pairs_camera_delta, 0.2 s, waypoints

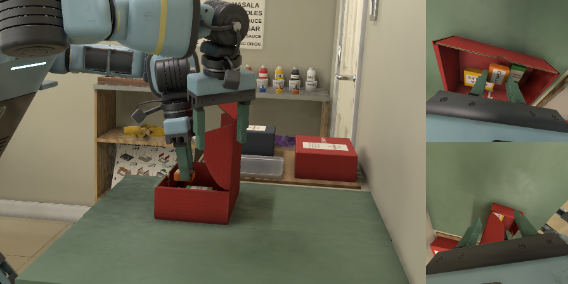R 15 -5 1063, 0 93 37, -91 15 -38, 70. L -55 63 1258, 13 97 18, 12 -20 97, 39. Base. Camera 1192, 4 -98 -20

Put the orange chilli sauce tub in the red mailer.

R: position x=+0 y=+0 z=+1 | L: position x=+9 y=+34 z=+3 rotation rx=-0.3 ry=+0.2 rz=-0.1 grip=-3 | base forward=+0 left=+0 turn_left=+0.0
